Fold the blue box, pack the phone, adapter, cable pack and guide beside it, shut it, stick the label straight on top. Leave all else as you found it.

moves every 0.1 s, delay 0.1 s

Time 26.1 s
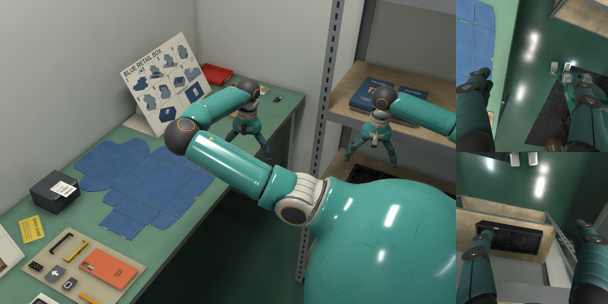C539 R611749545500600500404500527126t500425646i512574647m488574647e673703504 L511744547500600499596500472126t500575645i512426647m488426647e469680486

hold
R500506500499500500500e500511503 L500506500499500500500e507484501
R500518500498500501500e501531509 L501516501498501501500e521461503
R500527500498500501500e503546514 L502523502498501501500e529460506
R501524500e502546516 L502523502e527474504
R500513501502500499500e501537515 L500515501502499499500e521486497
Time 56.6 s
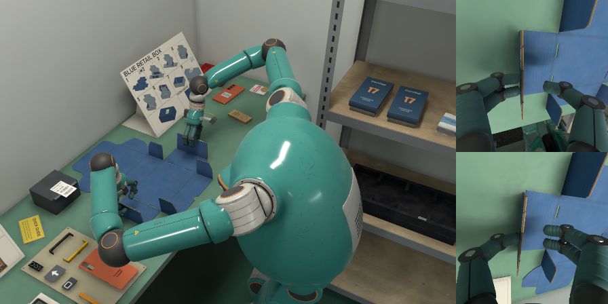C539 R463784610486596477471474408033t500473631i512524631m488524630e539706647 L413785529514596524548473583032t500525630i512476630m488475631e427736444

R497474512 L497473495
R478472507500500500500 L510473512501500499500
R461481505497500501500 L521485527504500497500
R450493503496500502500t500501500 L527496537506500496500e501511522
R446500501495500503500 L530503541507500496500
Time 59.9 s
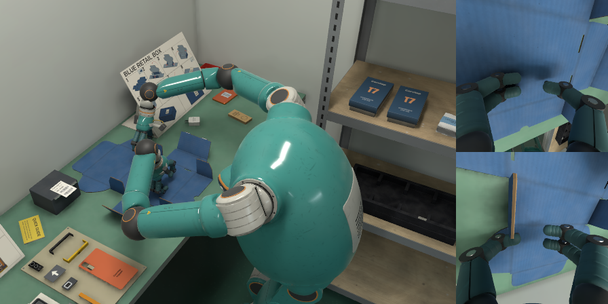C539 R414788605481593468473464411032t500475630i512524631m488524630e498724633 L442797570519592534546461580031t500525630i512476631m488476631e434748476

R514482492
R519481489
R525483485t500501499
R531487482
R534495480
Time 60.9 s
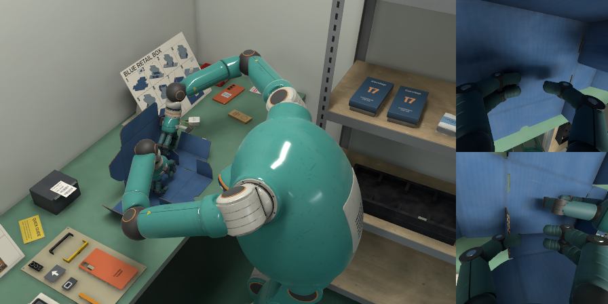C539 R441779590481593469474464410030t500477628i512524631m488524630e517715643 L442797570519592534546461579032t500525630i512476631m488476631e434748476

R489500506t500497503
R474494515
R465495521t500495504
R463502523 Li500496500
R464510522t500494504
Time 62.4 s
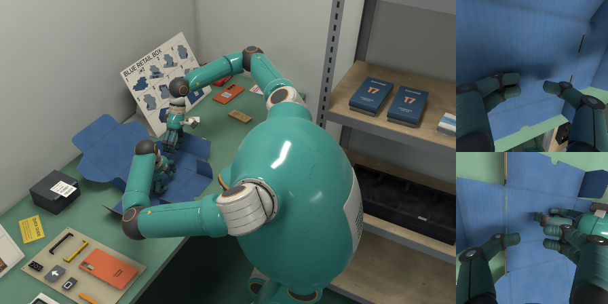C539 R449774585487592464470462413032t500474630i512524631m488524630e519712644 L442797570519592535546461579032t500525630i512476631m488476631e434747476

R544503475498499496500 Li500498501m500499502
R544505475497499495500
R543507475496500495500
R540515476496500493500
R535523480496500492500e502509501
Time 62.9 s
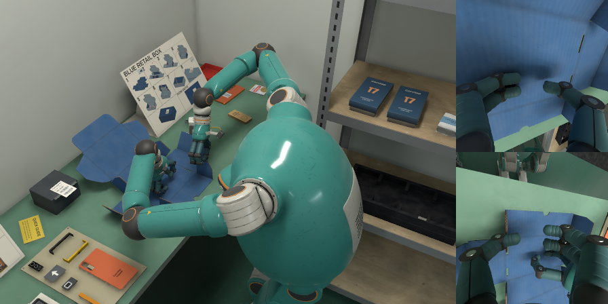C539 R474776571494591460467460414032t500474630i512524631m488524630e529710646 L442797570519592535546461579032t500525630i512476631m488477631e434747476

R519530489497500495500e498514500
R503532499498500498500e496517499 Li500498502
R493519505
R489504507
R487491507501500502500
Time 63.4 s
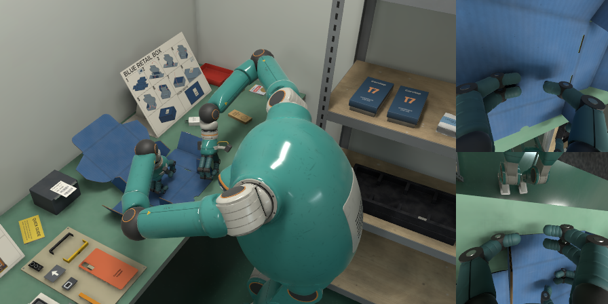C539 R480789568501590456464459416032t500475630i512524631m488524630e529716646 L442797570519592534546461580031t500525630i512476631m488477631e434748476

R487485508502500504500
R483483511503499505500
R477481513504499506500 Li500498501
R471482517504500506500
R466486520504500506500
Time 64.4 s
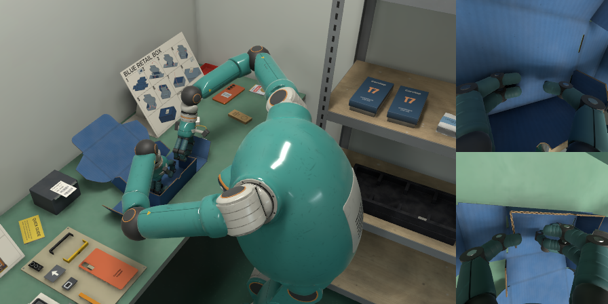C539 R454779582483593466472463412030t500477628i512524631m488524630e525712646 L442797570519592535546461579031t500525630i512476631m488477631e434748476

R492512506 L499511499
Rt500495504 L493502493
Rt500494505 L485491486i500498501
Rt500492506 L477476482
Rt500491507 L475463482i500501499m500500499
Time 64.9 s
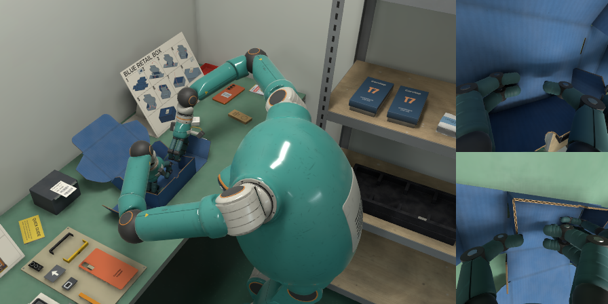C539 R450781585481593468473463411028t500479626i512524631m488524630e523715645 L438794566520591535546459579033t500525630i512475632m488475633e433747473

Rt500490506 L474460486501500502500m500501498
Rt500490506 L471463491501500506500m500501497
Rt500490506 L466467497502500509500m500501498
Rt500490506 L462472501502500510500
Rt500489506 L459483508502500509500
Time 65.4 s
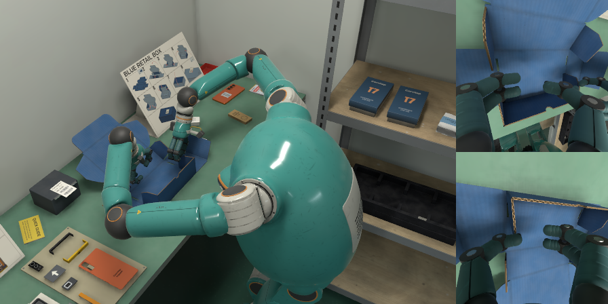C539 R450781585480593468473463411030t500477628i512524631m488524630e523714645 L421774561511592539550461578032t500525630i512476631m488476631e427735466

Rt500489506 L456495515503500507500
Rt500489506 L456504519503500506500
Rt500489507 L460510519503500506500
L475517513
R503509500t500489507 L489521505
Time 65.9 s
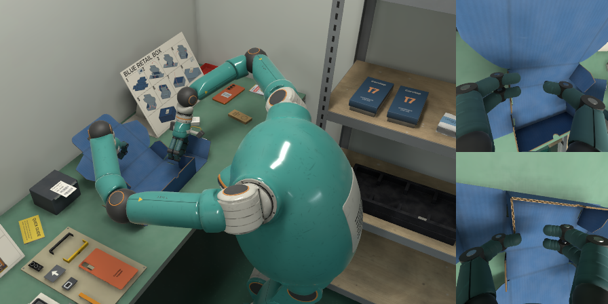C539 R450780585480593468473464411031t500476629i512524631m488524630e523714645 L398773569500590543554464576032t500525630i512476631m488476631e427729475

L497515501
Rt500488506 L500506501
R503509500499500499500
Rt500488506 L500501501
hold
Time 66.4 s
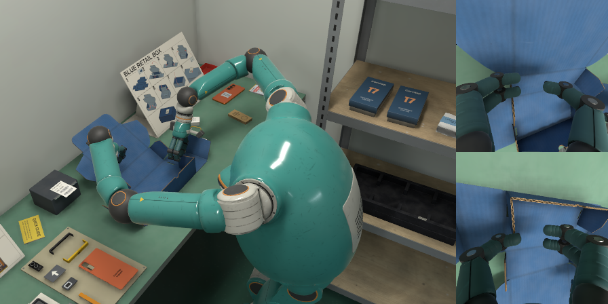C539 R450780584481593468473464411031t500475629i512524631m488524630e523714645 L397778570499590543554464576032t500525630i512476631m488476631e428731477

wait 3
L500501501
Rt500488506
Rt500487507
L499501501
hold
L500501501
L504505499
L508507496
Rt500488506 L516501491e499510484
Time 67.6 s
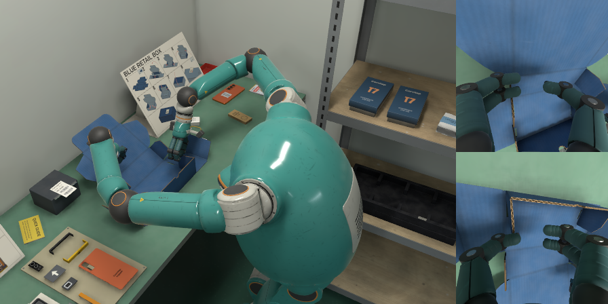C539 R450780584481593469473464411032t500475630i512524631m488524630e522714645 L398779569499590543555464576032t500525630i512476631m488476631e428732476

L524493486e498508477
L529495483500500499500
L531500482499500498500
L535507480498500497500m500498501
Rt500489505 L537513479498500496500
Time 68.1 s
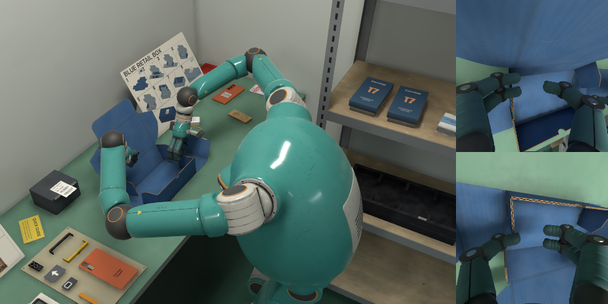C539 R450780584481593469473464411032t500474630i512524631m488524630e522714645 L411778562500590543554464576031t500525630i512476631m488477630e427736465

L532516482498500495500
L523516486498500495500
L513516492498500496500
R503508500t500484504i500505500m500505500 L505515497i500497502m500501500
R503497501499502498500t500479504i500508500m500508500 L503513499i500495503
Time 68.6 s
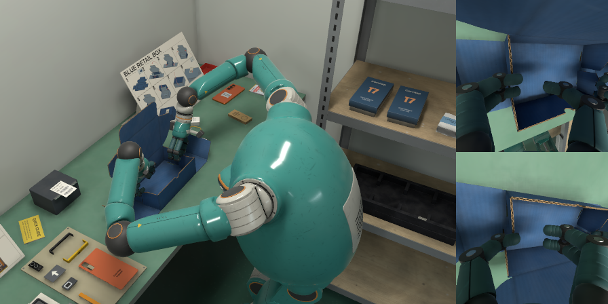C539 R450780584481593469473464410033t500474630i512524631m488524630e522714645 L425783553505591541552463577030t500525630i512480628m488476630e428741457

R502484503501501498500t500479504e500488500 Li500493505
R502475508504492500500t500485502 Li500491506m500497503
R502472514507482503500t500503498 Li500490506
R504478518509471506500t500511496 Li500489507m500495504
R505483520511463508500t500513496 Li500488507m500494504
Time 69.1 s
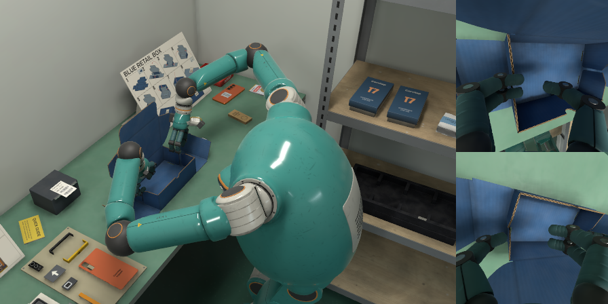C539 R451771588484595473485470406061t500454633i512532631m488531630e523708645 L426783554505592540553464577027t500525630i512481628m488480629e428741457

R506487522512461508500 Li500487507m500493504
R506488523512460508500t500504499
R507492523511459508500 Li500486506m500493503
R508495522510459508500 Li500486506m500493503
R508499520508458507500 Li500485507
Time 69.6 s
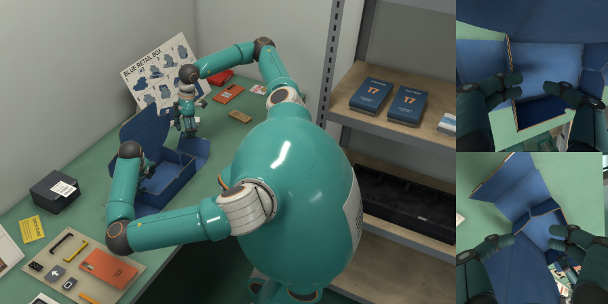C539 R455764600484597483556494417048t500467629i512532631m488531630e530703646 L426783554505592540553464577029t500525630i512480629m488478630e428741457

R508502518507458506500 Lm500493504
R508505517506458505500e512494500 Li500485507
R508507517506457505500 Li500484506
R507507515506457505500
R507508514505458505500
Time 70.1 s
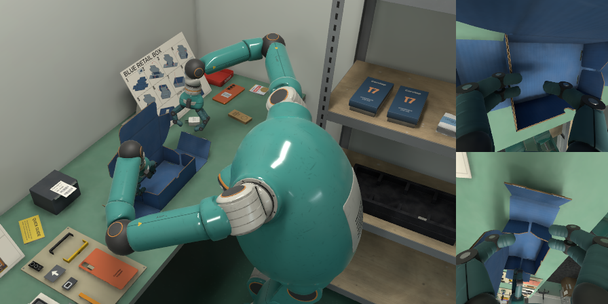C539 R460765611485598484598512483048t500467630i512532631m488532630e538700647 L426783554504592540553464577031t500525630i512478630m488476631e428740457

R505510513505458505500 Li500484506
R505512513505457505500
R504513512505457505500
R503513511504459505500
R501512508503466503500 Lm500496502
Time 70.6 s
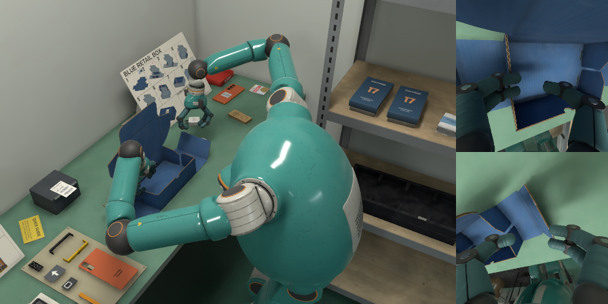C539 R463771618488598483578520560048t500467630i512532631m488532630e542702647 L426783554504592540553464577032t500525630i512477631m488475631e428740457

R500509505503476502500
R500505502502487502500
hold
R499500500 Li500484506
hold
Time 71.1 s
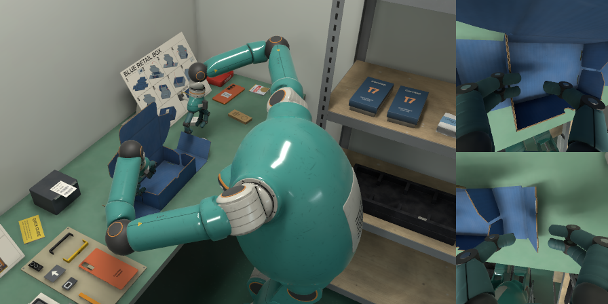C539 R464774620490598484549519585048t500467630i512532631m488532630e542703647 L426783554504592540553464577032t500525630i512477631m488475631e428740457

hold
Lm500497502
hold
R499501499
Li500483506
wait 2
R497513496499499500500
R494527491e490511501
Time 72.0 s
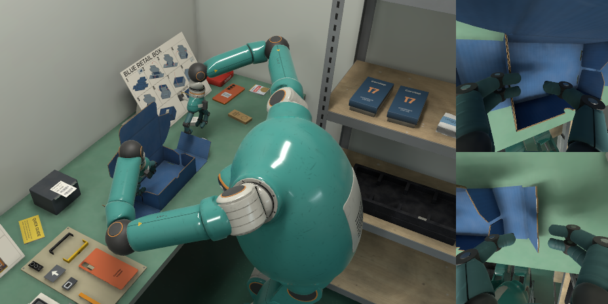C539 R464774620490598484549519585048t500467630i512532631m488532630e541703647 L426783554504592540553464577032t500525630i512476631m488476631e428740457

R491536488498499500500
R490538486498499501500
R491535486498500502500
R491528486498500502500
R490515485 Lm500497501
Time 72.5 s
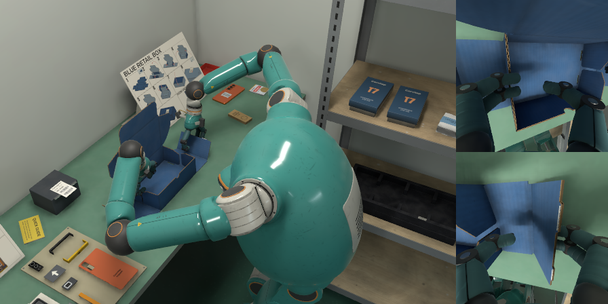C539 R460792613489597480547523585048t500467630i512532631m488532630e535713647 L426783554504592540553464577032t500525630i512476631m488476631e428741457

R490503485 Li500484506
R493494490500500502500
R495488494500500505500
R495484495500500507500 Li500485506
R494482494499500508500m500499501
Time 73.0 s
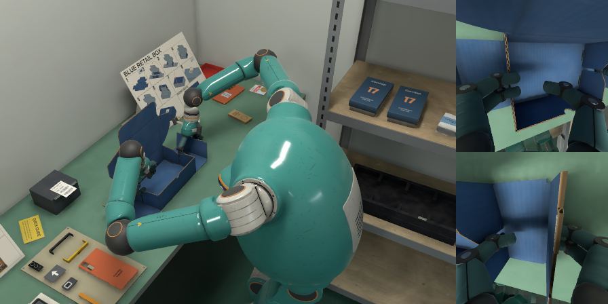C539 R457793607485597479547525585048t500468629i512533631m488533630e532716647 L426783554504592540553465577032t500525630i512475631m488476630e428740457

R492479491499499511500t500498500 Lm500497502
R490476487500499513500i500497499m500497500 Li500487506
R487476483501499511500t500499500i500496499 Li500487506
R485477480503500509500m500494499 Li500487506m500496503
R483481478504500506500i500499500m500493499 Li500487506
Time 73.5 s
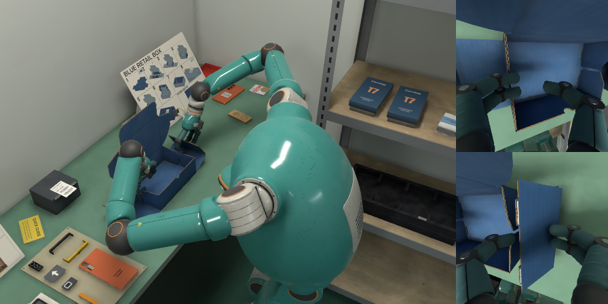C539 R453782602468592480540533585051t500466629i512532630m488536631e537710647 L426783554504592540553464577032t500525630i512475631m488477630e428741457

R484487478503500502500i500501500m500494499e477503497 Li500487506
R489493487m500495499 Li500487506m500495503
R497498498
R508504513497500501500m500501500 Li500487506
R515507524494499501500m500503500 Lm500494504
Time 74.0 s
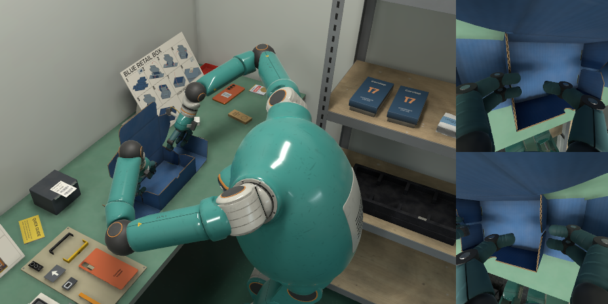C539 R447775594463591484539531587047t500466629i512532630m488529630e530711646 L426783554504592540553464577031t500525630i512476631m488477630e428740457

R515512524496499499500
R512513518499500498500t500503500i500497500m500499500
R511495511499500498500t500504500m500496500
R511475507497500499500t500503500m500498500 Li500488506
R513471515496499500500t500505498i500495499m500495499
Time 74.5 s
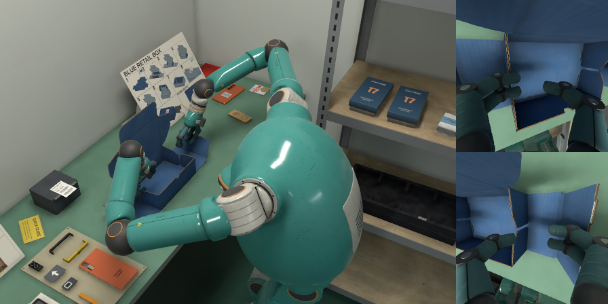C539 R455778604464591478538536585045t500468629i512530630m488530630e542706647 L426783554504592539553464577032t500525630i512476631m488477630e428740457

R516481526496499501500t500501500i500499500m500501500
R517499531495499502500 Lm500494503
R516516530493498503500t500498501m500502501 Li500488505
R511527522492497504500 Lm500493503
R505531513492498505500
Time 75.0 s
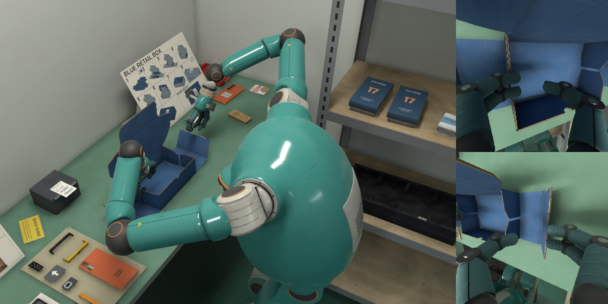C539 R464772617462587469536545582041t500471629i512528630m488529630e555694645 L426783554504592540553464577031t500525630i512476631m488477631e428740457

R501521505
hold
R499501500
hold
hold
R498500498498499500500t500495504i500508507m500508507 Lm500494504
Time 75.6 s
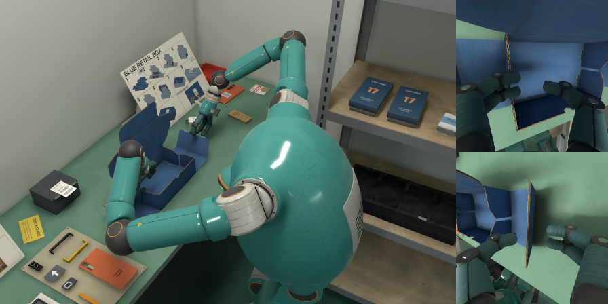C539 R465781620459583463532552579042t500470629i512528630m488529631e556697645 L426783553504592539553464577032t500525630i512476631m488476630e428740457

R497500496496499499500t500491511i500513515m500512515
R497500495495500498500t500483515i500514514m500513513
R497500494494499498500m500508508 Li500489504
R496501494494499498500i500507504m500507504
R495502493494499498500i500505502
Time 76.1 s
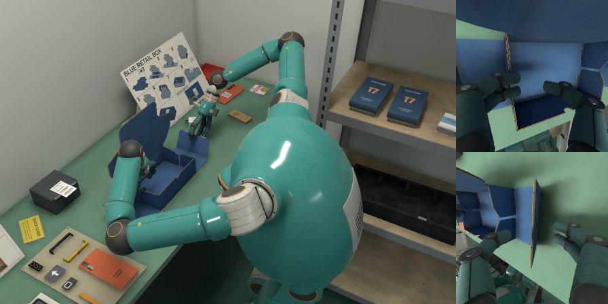C539 R464780618461581456532557576071t500455644i512543645m488543644e554699646 L426783553504592539553465577032t500525630i512476631m488476631e428740457

R493504491494500498500
R492507489494500498500t500499499
R491509489494500499500t500499500
R490510489495500499500
R491510490496499498500
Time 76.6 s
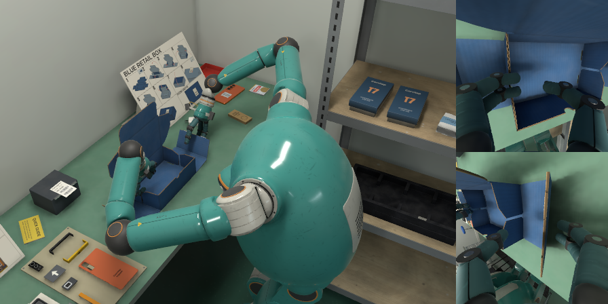C539 R461783612463576447533564569080t500451645i512548647m488548647e550705647 L426783553504592539553465577032t500525630i512475631m488476631e428740457

R492508490497499499500
R491507486 Li500490505
R489504482500501502500e490503500
R491495484501500503500e495496500
R495485490502500504500 Li500491504
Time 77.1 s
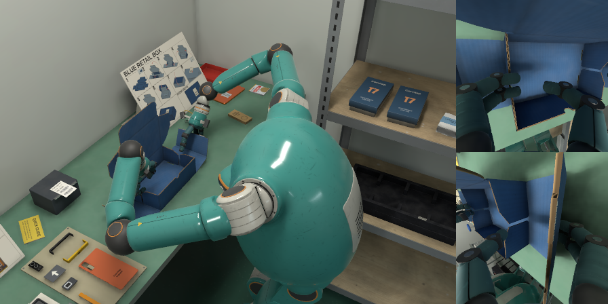C539 R457786605464574443533567566081t500451645i512549647m488548647e545711648 L426783553504592539553465577032t500525630i512475631m488476631e428740457

R497483491503500504500i500498500 Lm500493503
R496480491503500506500 Li500491505
R495482488503500506500
R494484486503500506500i500497500
R492487484503500506500i500496500
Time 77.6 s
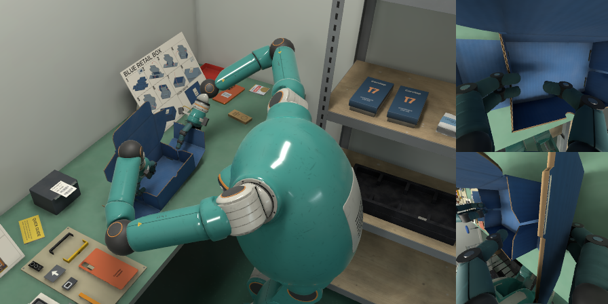C539 R454777599457573447527566570081t500451645i512550646m488548647e547705647 L426783553504592539553465577032t500525630i512476630m488475631e428740457

R491491483503500506500i500495500 Lm500495503
R492494484503500505500
R493496487502500504500i500493500 Lm500497503
R496499492
R498499498i500491501 Li500494505m500498502
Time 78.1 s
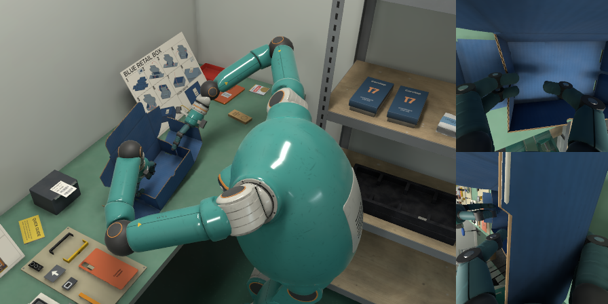C539 R451772591450572452521564574083t500451645i512552646m488549647e545704647 L425782553503592539552465578034t500525630i512474630m488473631e428740457

R502494505i500489501m500498500 Lm500499502
R508488513499500499500i500488501 Li500495506
R513486522500500496500 Li500496506m500499502
R515486529502501494500t500503500i500497500m500496500 Lm500499502
R512493529504501494500t500509494i500502500m500488490 Li500496506m500499502
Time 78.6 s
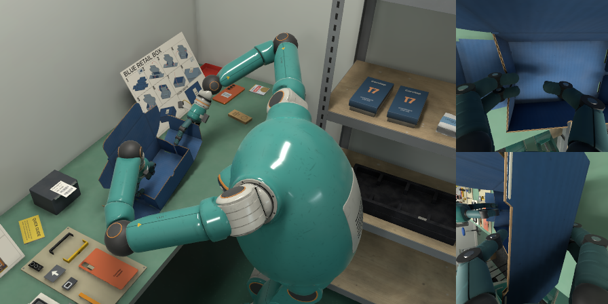C539 R454767595451573452523564574079t500451645i512546647m488548647e550699646 L425782552503592539552465578034t500525630i512474630m488475631e428740457

R509501527505501495500t500510492i500503500m500488489 Li500496506
R508506527505502495500t500509490m500495495 Lm500498502
R509507528506502495500t500512489i500500499m500505505 Li500491505
R511509527506501496500t500510498i500494500m500498502
R512511525504501497500t500501505i500493500m500495499 Li500488505m500495503
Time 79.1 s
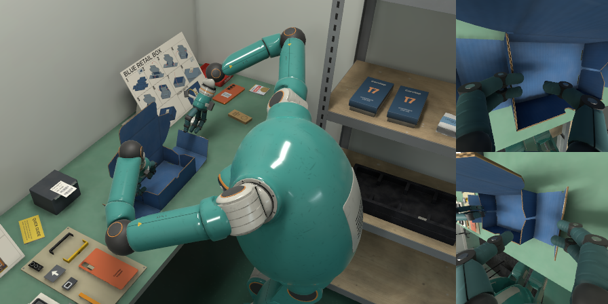C539 R461767611457581461531554578063t500464635i512548647m488539640e555694644 L426783554504592539553464577028t500525630i512480631m488479630e428741457

R510518520t500492506i500497500m500496496 Lm500494503
R507524513t500497498i500491488m500492489 Li500487505
R503524508499500500500t500504491i500489484m500498493 Li500486505m500493503
R501519504498499501500i500490485m500498493 Li500486504
R500511502i500497493m500498497 Li500485504m500492503
